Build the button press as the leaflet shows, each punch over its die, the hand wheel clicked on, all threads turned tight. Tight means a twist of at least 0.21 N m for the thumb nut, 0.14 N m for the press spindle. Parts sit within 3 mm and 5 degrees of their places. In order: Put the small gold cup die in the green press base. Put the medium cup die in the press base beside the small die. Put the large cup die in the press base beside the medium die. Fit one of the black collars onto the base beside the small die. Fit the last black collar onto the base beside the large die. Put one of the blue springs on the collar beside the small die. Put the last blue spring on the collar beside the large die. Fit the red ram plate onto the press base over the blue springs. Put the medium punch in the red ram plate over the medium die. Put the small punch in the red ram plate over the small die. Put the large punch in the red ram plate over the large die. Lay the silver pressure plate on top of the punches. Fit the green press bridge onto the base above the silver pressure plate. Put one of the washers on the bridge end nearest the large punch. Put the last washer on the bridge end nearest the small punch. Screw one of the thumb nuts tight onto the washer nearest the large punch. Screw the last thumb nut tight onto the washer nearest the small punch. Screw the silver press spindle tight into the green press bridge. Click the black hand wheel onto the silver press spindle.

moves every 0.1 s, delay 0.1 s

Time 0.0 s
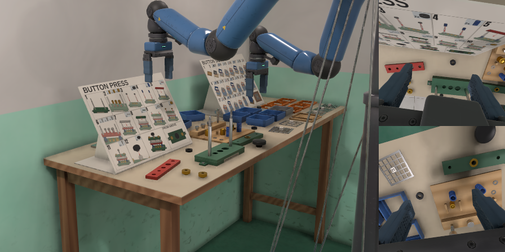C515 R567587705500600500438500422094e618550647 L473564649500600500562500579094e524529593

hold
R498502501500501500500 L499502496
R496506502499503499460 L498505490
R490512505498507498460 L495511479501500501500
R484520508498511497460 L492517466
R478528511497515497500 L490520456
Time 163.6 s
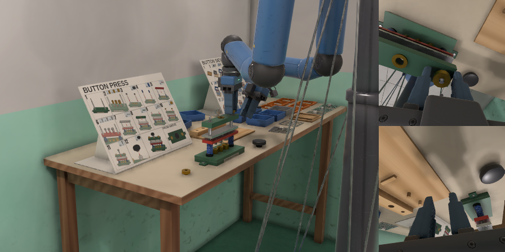C515 R555607693461586468563500422025e618547642 L537593647500600500530500596036e555545571

L501499500500442500500
L500500500500442501500
L500500500500442501500
L500500500501443500500
L500500500501443500500
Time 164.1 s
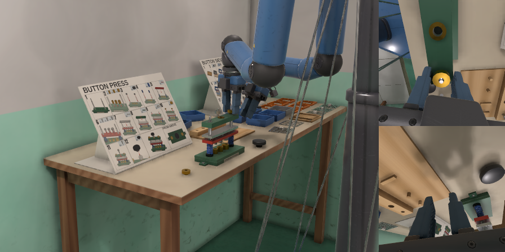C515 R555607693461586468563500422025e618547642 L537593647500600499427500568036e555545571

L500500500500446500481
L500499500500466500500
L500500500500487500500
hold
hold
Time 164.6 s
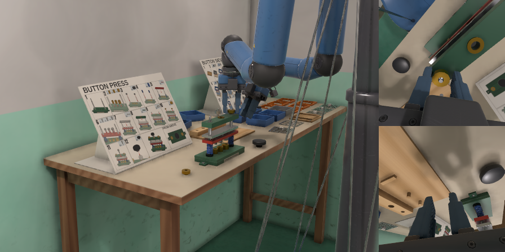C515 R555607693461586468563500422025e618547642 L537593647500600500400500500027e555545570

hold
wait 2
L499500500500525500500
L499500500500550500500
L499500500500558500500
L499500500500558500500
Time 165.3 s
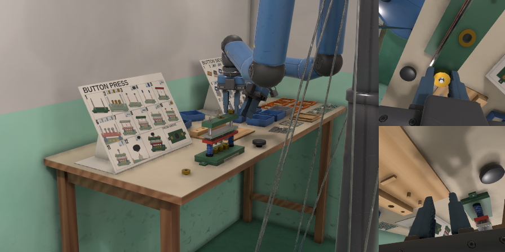C515 R555607693461586468563500422025e618547642 L537593647500600500407500536026e555545570

L499500500500558500500
L499500500500556500500
L499500500500542500500
L499500500500527500500
L499500500500521500500
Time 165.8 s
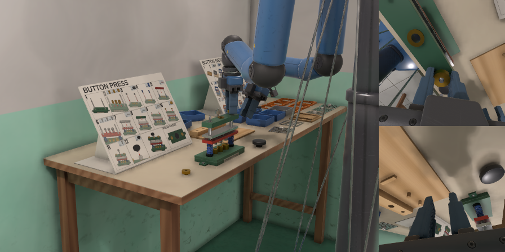C515 R555607693461586468563500422025e618547642 L537593647500600500481500598026e555545570

L499500500500519500500
L499500500500519500500
L499500499500522500500
L499500499500536500500
L499500500500551500500
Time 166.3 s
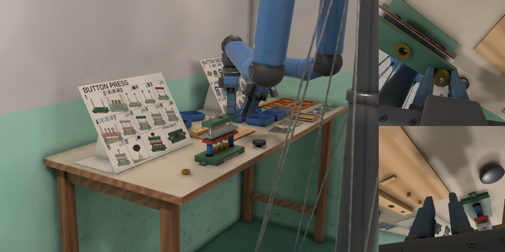C515 R555607693461586468563500422025e618547642 L537593647500600500521500598026e555545570

L499500500500557500500
L499500500500555500500
L499500499500541500500
L499500499500527500500
L499500499500521500500
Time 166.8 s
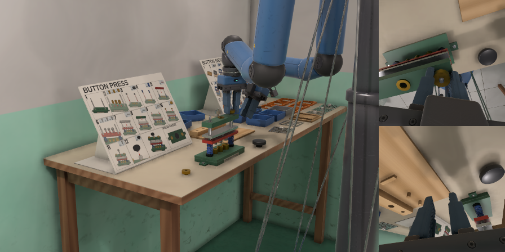C515 R555607693461586468563500422025e618547642 L537593647500600500591500541026e555545570

L499500499500520500500
L499500499500519500500
L499500499500522500500
L499500499500536500500
L499500499500550500500
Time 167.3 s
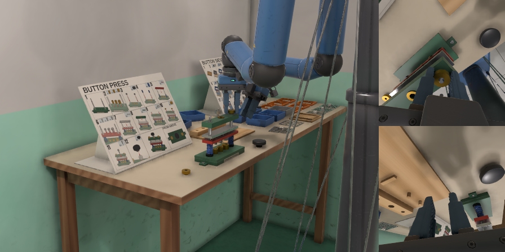C515 R555607693461586468563500422025e618547642 L537593647500600500600500502026e555545570

L499500499500557500500
L499500499500558500500
L499500499500558500500
L499500499500556500500
L499500499500542500500
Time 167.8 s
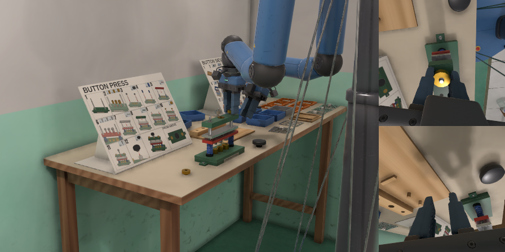C515 R555607693461586468563500422025e618547642 L537593647500600500551500414026e555545570

L499500499500527500500
L499500499500521501500
L499500499500519501500
L499500499500519500500
L499500499500522500500
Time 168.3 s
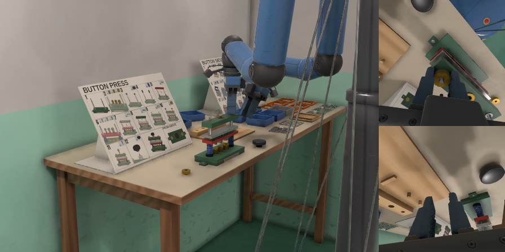C515 R555607693461586468563500422025e618547642 L537593647500600500497500400026e555545570

L499500499500536500500
L499500500500551500500
L499500500500557500500
L499500500500554500510
L499500500500533500500
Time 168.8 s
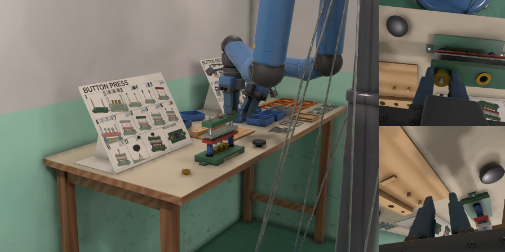C515 R555607693461586468563500422025e618547642 L537593647500600500428500431026e555545570

L499500499500512500500
hold
hold
hold
hold
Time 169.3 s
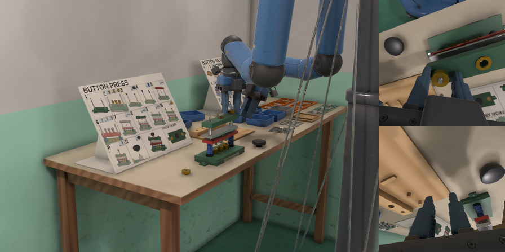C515 R555607693461586468563500422025e618547642 L537593647500600500410500456036e555545570

hold
L500499500500477500500
L500499500500453500500
L500500500500446500500
L500500500500445500500
L500500500500444500500
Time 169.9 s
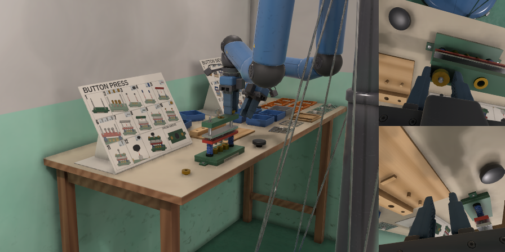C515 R555607693461586468563500422025e618547642 L537593647500600500457500410036e555545570

L500500500500445500500
L500500500500445500500
L500500500500444500500
L500500500500445500500
L501499500500445500500
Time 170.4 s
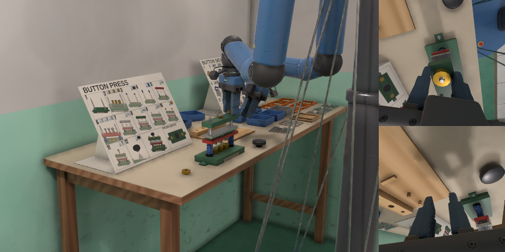C515 R555607693461586468563500422025e618547642 L537593647500600500559500419036e555545570

L501499500500445500500
L500500500500445500500
L500500500500445500500
L500500500500445500500
L500500500500444500500
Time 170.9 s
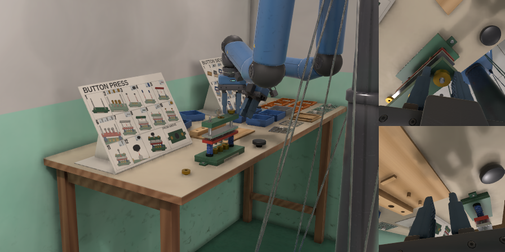C515 R555607693461586468563500422025e618547642 L537593647499600500599500512036e555545570

L500500500500445500500
L500499500500445500500
L500499500500445500500
L500500500500444500500
L500500499501444500500
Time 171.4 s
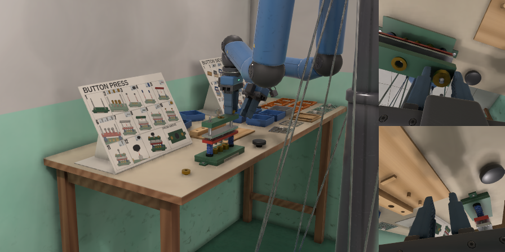C515 R555607693461586468563500422025e618547642 L537593647500600500537501593036e555545571

L500500499501445500500
L500500500500449500480
L500500500500468500500
L500499500500488500500
hold
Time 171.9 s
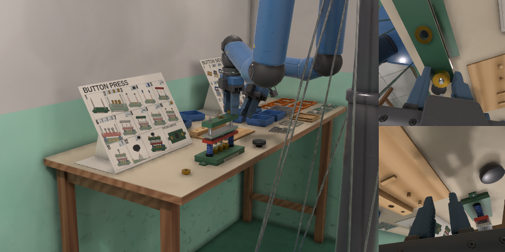C515 R555607693461586468563500422025e618547642 L537593647500600500457500590036e555545570

L500500500
hold
hold
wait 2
L500500500500524500500
L500500500500548500500
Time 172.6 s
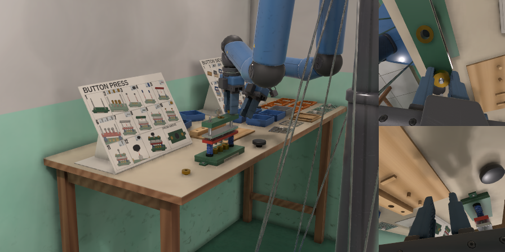C515 R555607693461586468563500422025e618547642 L537593647500600500461500592026e555545570

L501500500500555500500
L501500500500555500500
L501500499500555500500
L501500499500555500500
L500500499500555500500
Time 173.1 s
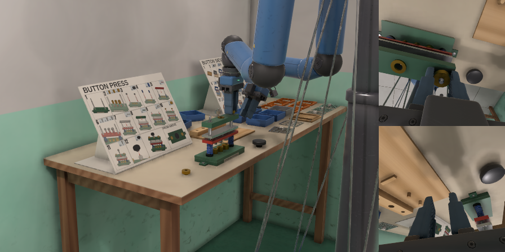C515 R555607693461586468563500422025e618547642 L537593648499600500552500585026e555545570

L500500499499556500500
L500500499499556500500
L500500499500555500500
L500500498500555500500
L500500498500555500500
